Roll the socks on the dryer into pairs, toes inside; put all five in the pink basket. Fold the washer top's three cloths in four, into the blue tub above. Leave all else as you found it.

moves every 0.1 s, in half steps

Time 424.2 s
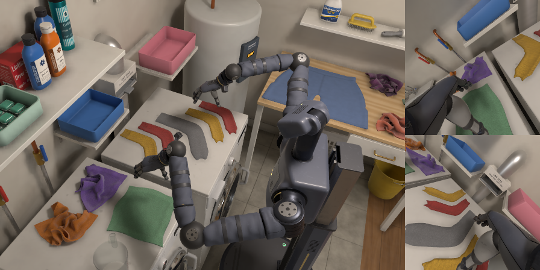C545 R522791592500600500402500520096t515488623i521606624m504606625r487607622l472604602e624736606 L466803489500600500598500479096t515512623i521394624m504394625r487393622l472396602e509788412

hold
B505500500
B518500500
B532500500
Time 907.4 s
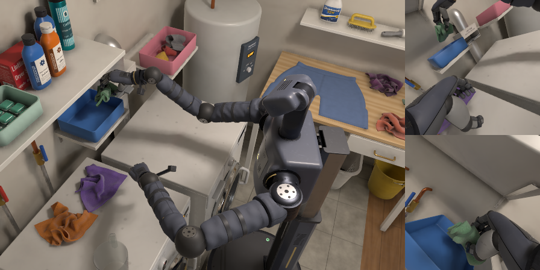C545 R411757563442581506419442508021t514531623i521566625m504566625r487570621l472564610e519783564 L459809487502597525553521418056t515489624i521418625m504418625r487418622l472415609e506751386

R453514518499516492500
R459524513499514486500l501499500
R465536511497514482500i500493498m500496499
R471540510494512478500t502511497l500498500
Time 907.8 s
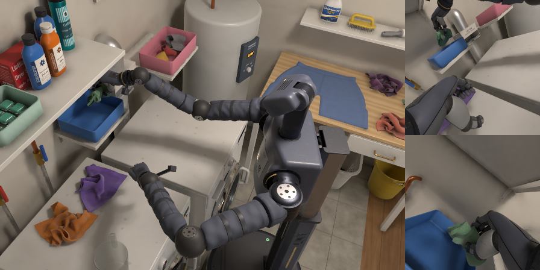C545 R401762567452587510415451519020t514531624i521566625m504566625r487570621l473564610e514774559 L459809487502597525553521418056t515489624i521418625m504418625r487418622l472415609e506751386

R479542508494510476500
R486540505494508478500
R494540502495508480500
R498540500495506482500
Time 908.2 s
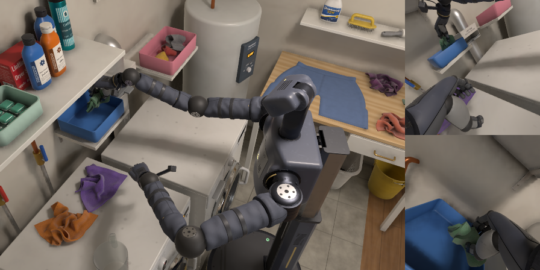C545 R398772568468594509409467526020t514530624i521565625m504566625r487570621l472563610e510765555 L459809487502597525553521418056t515489624i521418625m504418625r487418622l472415609e506751386

R500540500495504482500
R500538500495504484500
R500530500497504488500
R500520500497504490500
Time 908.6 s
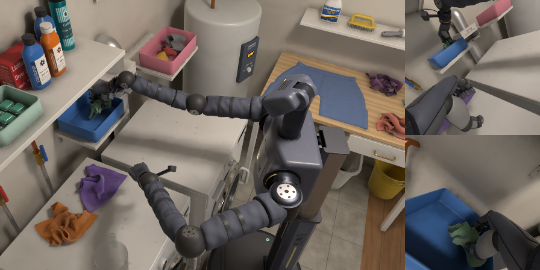C545 R399780568480598506407479530020t514531624i521565625m504565625r487570621l472563610e508760553 L459809487502597525553521418056t515489624i521418625m504418625r487418622l472415609e506751386

R500508500
hold
hold
hold
hold
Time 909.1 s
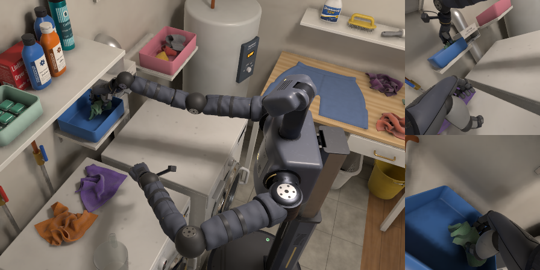C545 R399781568482598506407481531019t514531624i521565625m504565625r487570621l472563610e508759552 L459809487502597525553521418056t515489624i521418625m504418625r487418622l472415609e506751386

hold
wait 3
R500508500500500496500
R500518498498500494500
R500522496498500494500
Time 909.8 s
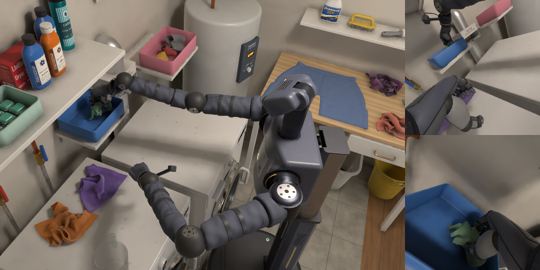C545 R399784568484599505406484531019t515531624i521565625m504565625r487570621l472563610e507757552 L459809487502597525553521418056t515489624i521418625m504418625r487418622l472415609e506751386

R500524498498500494500m501496499
R500516500500500496500
R502510500
hold
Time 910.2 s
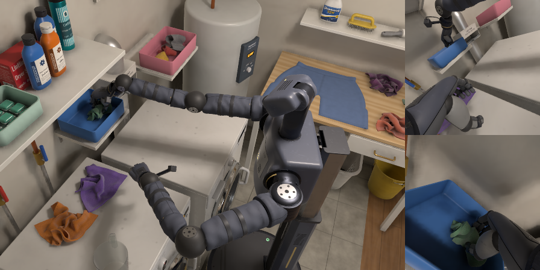C545 R399787568487599505406486531019t515531624i521564625m504564625r487569621l472563610e507755551 L459809487502597525553521418056t515489624i521418625m504418625r487418622l472415609e506751386

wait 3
Rt501507498i499497499m500499499l500502500
Rt500500499i499501500m500502500l500505500
Rt500495501i500504501m500504501r500499501l500508500
hold
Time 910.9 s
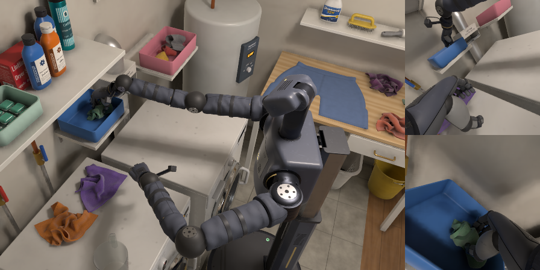C545 R399787568487599505406486531025t515527624i521567625m504566625r487570621l472567610e507756551 L459809487502597525553521418056t515489624i521418625m504418625r487418622l472415609e506751386

Rt500497500i500502500
Rt500496500i500504500m499505500r500502500l500504500
Rt500495500i500505500m499507500r500504500l500504500
hold
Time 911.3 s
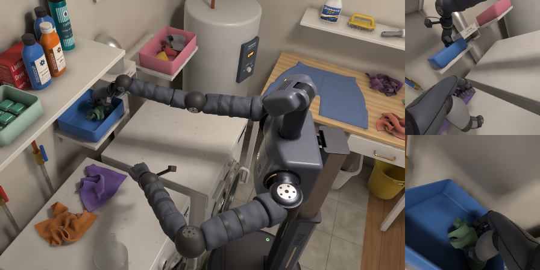C545 R399787568487599505406486531035t515521625i521572626m504572625r487572622l472573610e507756551 L459809487502597525553521418056t515489624i521418625m504418625r487418622l472415609e506751386

Ri500501500m500504500r500503500
Rt500497500i500503500m500506500r501505499l500504500
Ri500503500m500506500r501505499l500505500
Rr501504499
